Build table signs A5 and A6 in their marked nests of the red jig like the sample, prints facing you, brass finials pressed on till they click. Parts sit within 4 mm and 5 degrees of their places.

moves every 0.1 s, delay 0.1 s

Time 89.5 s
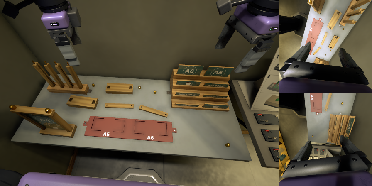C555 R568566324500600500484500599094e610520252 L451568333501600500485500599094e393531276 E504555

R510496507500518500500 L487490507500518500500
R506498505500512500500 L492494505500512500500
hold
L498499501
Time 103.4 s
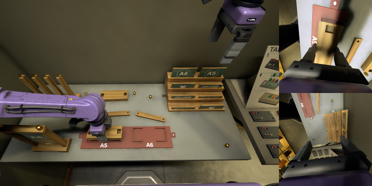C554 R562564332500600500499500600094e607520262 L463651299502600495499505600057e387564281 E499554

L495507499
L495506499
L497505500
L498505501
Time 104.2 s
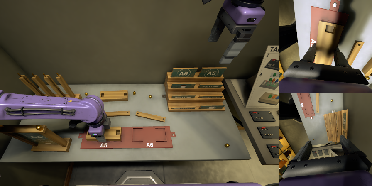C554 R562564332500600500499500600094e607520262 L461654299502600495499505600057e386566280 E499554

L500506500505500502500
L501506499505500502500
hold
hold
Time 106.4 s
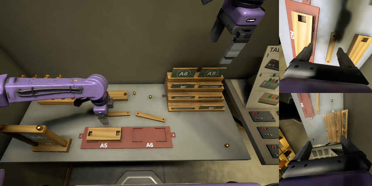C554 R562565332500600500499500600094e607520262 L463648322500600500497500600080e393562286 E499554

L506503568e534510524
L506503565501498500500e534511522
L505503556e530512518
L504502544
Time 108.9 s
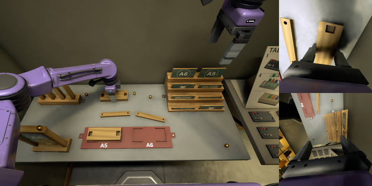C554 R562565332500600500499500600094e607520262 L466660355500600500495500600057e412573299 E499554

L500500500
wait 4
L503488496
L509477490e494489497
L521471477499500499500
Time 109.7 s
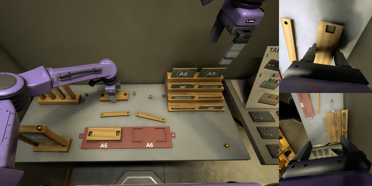C554 R562565332500600500499500600094e607520262 L466659354500600500495500600057e412573298 E499554

L533472463
L543478451498501499500
L548483446e509485503
L550486444498502500500
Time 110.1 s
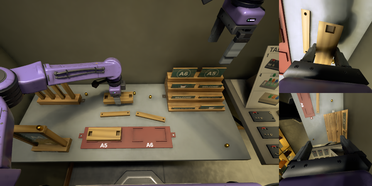C554 R562565332500600500499500600094e607520262 L476650344501600500495500600057e411567298 E499554

L550488443
L550488443498502499500
L550489442498501499500e526488507
L551492443497501499500e532492508
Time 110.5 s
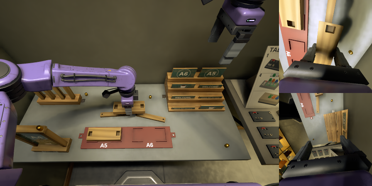C554 R562565332500600500499500600094e607520262 L491647327501600498497502600057e416562300 E499554

L551497443e535495508
L549505444498501499500e540499508
L547511447498501499500e542503507
L538516456e537509506
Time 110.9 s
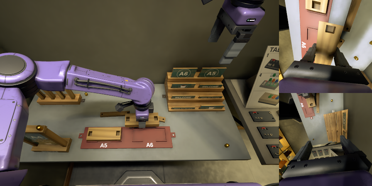C554 R562565332500600500499500600094e607520262 L506646310501600496498504600057e427560302 E499554

L529518467499501499500
L517514480
hold
L503503496
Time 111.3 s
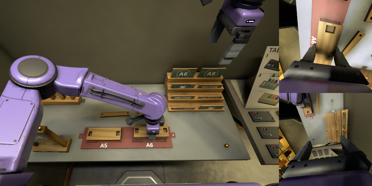C554 R562565332500600500499500600094e607520262 L515652300502600495499505600057e437563304 E499554

hold
hold
hold
L497503500
L494506500
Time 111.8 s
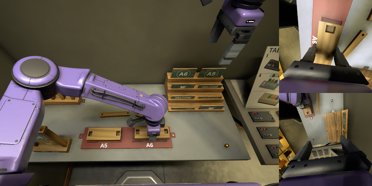C554 R562565332500600500499500600094e607520262 L516652299502600495499505600057e438564304 E499554

L493507500499500501500
L494506500
L497505500
L498505501
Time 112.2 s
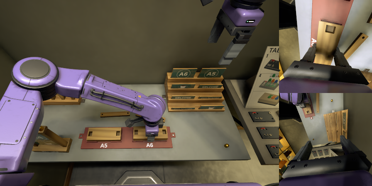C554 R562565332500600500499500600094e607520262 L514654299501600494499506600057e437564304 E499554

L498504502
L497504503
L497504502502500500500
L498505501503501501500
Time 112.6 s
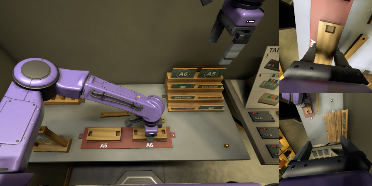C554 R562565332500600500499500600094e607520262 L513656300501600494499506600057e436565304 E499554

L500506500505500502500
L500506500505500502500
hold
L500502500
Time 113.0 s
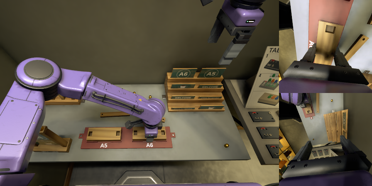C554 R562565332500600500499500600094e607520262 L513658300500600499499501600057e438565304 E499554

hold
hold
hold
L500501500500500500523
hold
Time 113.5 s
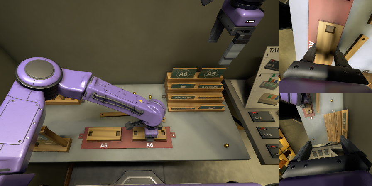C554 R562565332500600500499500600094e607520262 L513658300500600500499500600057e439565304 E499554

hold
hold
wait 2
L498486500e495494499
L494472502e489483497
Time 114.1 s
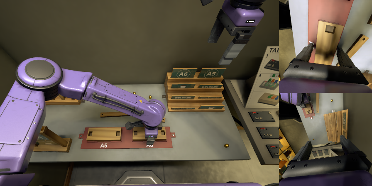C554 R562565332500600500499500600094e607520262 L513658300500600500499500600080e439565304 E499554

L480462509e473477495
L465460517e459477492
L450464524e446479488
L441467528e439483483
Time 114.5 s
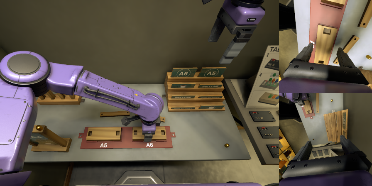C554 R562565332500600500499500600094e607520262 L509648302500600500499500600080e432559303 E499554

L437469530e437484478
L436469530500500501487e438487474
L436470530e441490471
L436470530500500501497e446493469
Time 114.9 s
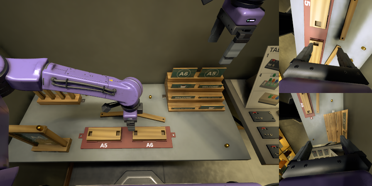C554 R562565332500600500499500600094e607520262 L491639310500600500499500600067e414554297 E499554

L435470530e450495467
L435470531500500501496e455497467
L435470531e458499466
L435470531500500500497
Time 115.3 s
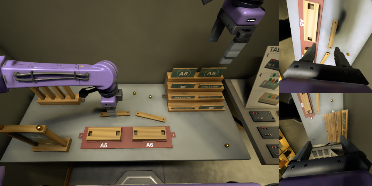C554 R562565332500600500499500600094e607520262 L472629320500600500499500600060e397552287 E499554

L435470531
L435470531499500500497
L435470531
L435470531500500501497e483502479
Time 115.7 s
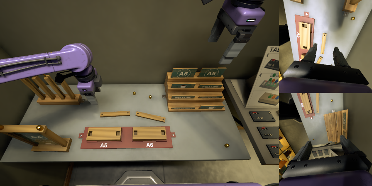C554 R562565332500600500499500600094e607520262 L452620329501600500499500600054e387552278 E499554

L435470531e486504483
L435470531
L435471530
L437473529
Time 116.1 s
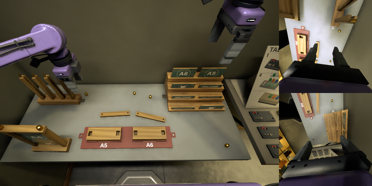C554 R562565332500600500499500600094e607520262 L433611339500600500499500600051e382553272 E499554

L445477526
L455482521
L470489514
L484494507
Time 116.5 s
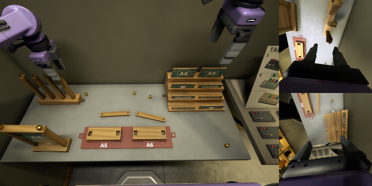C554 R562565332500600500499500600094e607520262 L416603347500600500499500600051e381552270 E499554

hold
hold
hold
hold
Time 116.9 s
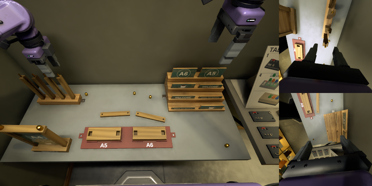C554 R562565332500600500499500600094e607520262 L412602349500600500499500600051e381552270 E499554

L500512500
L501525500
L501538500499499500500e497515502
L501543500
L501541500
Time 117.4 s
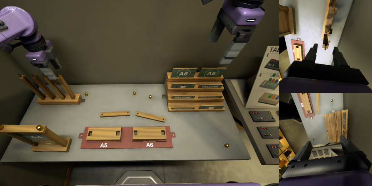C554 R562565332500600500499500600094e607520262 L412607349500600500499500600051e381553271 E499554

L500535500
L500524500
L500514500
hold
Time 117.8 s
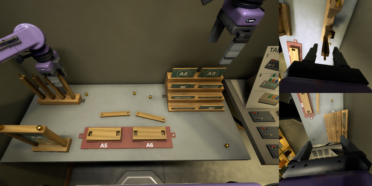C554 R562565332500600500499500600094e607520262 L412619349500600499498501600051e381558271 E499554

hold
hold
L500500500500500500460
L500500500500500500460
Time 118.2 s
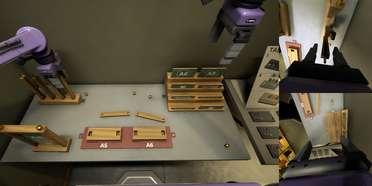C554 R562565332500600500499500600094e607520262 L412621349500600499498501600051e381558272 E499554

L500500500500500500463
hold
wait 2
R510510500 L500486500
R521520501 L500471500
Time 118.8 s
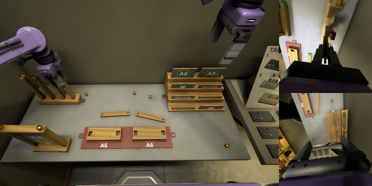C554 R562565332500600500499500600094e607520262 L412621349500600499498501600021e381558272 E499554

R535534501 L500454500
R545542502 L504447498e503484498
R550548501 L520454493500500500500
R549548502 L537469487499500499500
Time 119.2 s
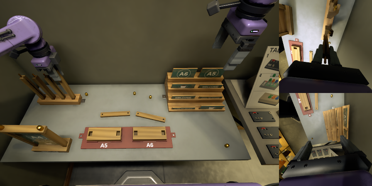C554 R570573332500600500499500600094e613525260 L412610349500600500498500600021e381554271 E499554

R543543502 L555485481498500498500
R535535501 L565496478498500497500
R523523501 L570501475498500497500e512491512
R512512500 L572503474498500497500e514492514
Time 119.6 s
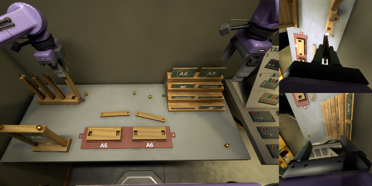C554 R584586333500600500499500600094e620533257 L425602344501600499498501600021e383550272 E499554

L572504474498500497500e517492517
L573505474498500497500e521491520
L573505474498500497500
L574504474498500497500
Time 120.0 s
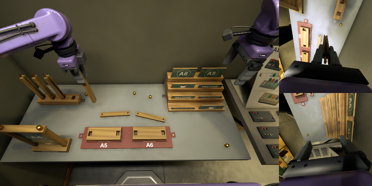C554 R587589333500600500499500600094e622535257 L447604337503600497498503600021e388547277 E499554

L574504474498500497500
L574504475498500496500e535490524
L573504475498500496500e538491524
L573505475498500496500e541493524
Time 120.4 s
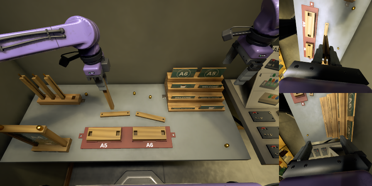C554 R587589333500600500499500600094e622535257 L469605329506600495498505600021e397543284 E499554

L573504474498500497500e545493523
L574505474498500497500e548494522
L574504474498500497500e551496521
L574504475498500496500
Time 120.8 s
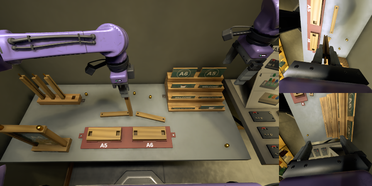C554 R587589333500600500499500600094e622535257 L491606321509599493498507600021e411540291 E499554

L573504475498500496500
L570505476498500496500
L557509477e544503509
L541512479
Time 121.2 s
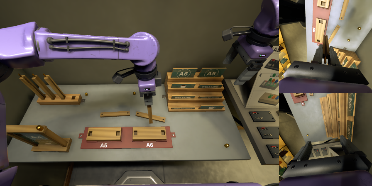C554 R587589333500600500499500600094e622535257 L513608314511599490499510600021e427539296 E499554

L524511485
L511507492
hold
L501501499500500499500
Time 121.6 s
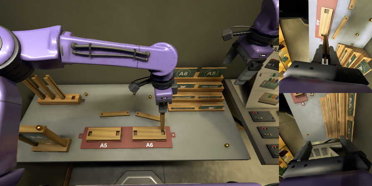C554 R587589333500600500499500600094e622535257 L524611308513599490499510599021e436540297 E499554

hold
L500500500
L500500499
L499502493
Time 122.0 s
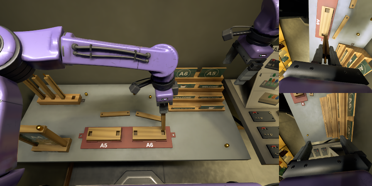C554 R587589333500600500499500600094e622535257 L524611308514599490499510599021e436540297 E499554

L500503488
L500504486
L500503487
L500504492
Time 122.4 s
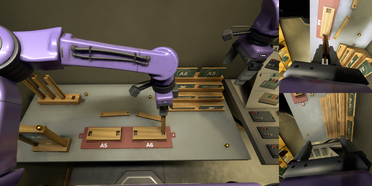C554 R587589333500600500499500600094e622535257 L524612305514599490499510599021e436540297 E499554

L499505496
L499504500
L498503502
L498501502
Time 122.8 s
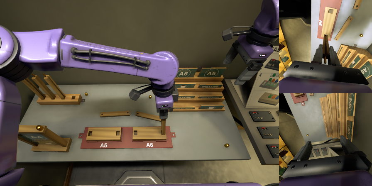C554 R587589333500600500499500600094e622535257 L524613303514599490499510599021e436540297 E499554

L498501502
L500501500501500501500
L502502498502500502500
L507503495504500505500
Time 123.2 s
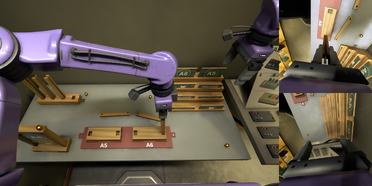C554 R587589333500600500499500600094e622535257 L523614304514598489499511599021e435540297 E499554

L510503493506500507500
L509503493505501507500
L506502496
hold
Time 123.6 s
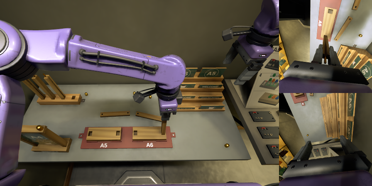C554 R587589333500600500499500600094e622535257 L526615302508600494499506600021e441537296 E499554

hold
hold
hold
L504502497502500503500e509499499
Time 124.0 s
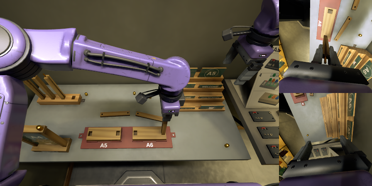C554 R587589333500600500499500600094e622535257 L526615302506600495499505600021e443537296 E499554

L508504494504500505500e518497497
L509509494505500506500e521498497
L507512495
L504511497
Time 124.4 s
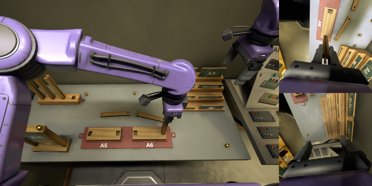C554 R587589333500600500499500600094e622535257 L528616301502600498499502600021e447536295 E499554

L502507498501500501524
hold
hold
hold
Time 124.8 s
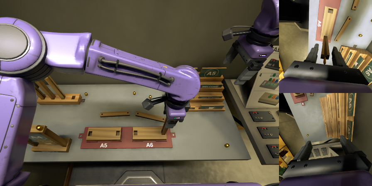C554 R587589333500600500499500600094e622535257 L529619300500600499499501600045e450537295 E499554

L500500500
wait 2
L500485500
L499470500
L494455502e487481491
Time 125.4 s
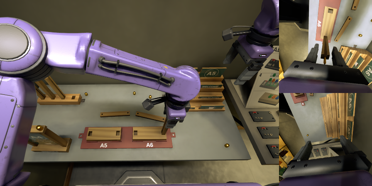C554 R587589333500600500499500600094e622535257 L529618300500600500499500600045e450537295 E499554

L486450505500500500504e479481491
L468457511e464485493
L450469518e450490494
L436483523e439496494
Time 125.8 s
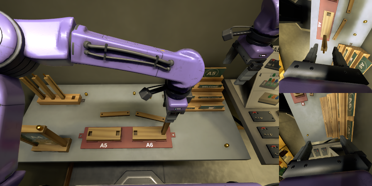C554 R586589333500600500499500600094e622535257 L526605301500600500499500600049e444531293 E499554

L429492526e434503493
L426498527e434508491
L425501527e435511487
L426502526e438513484
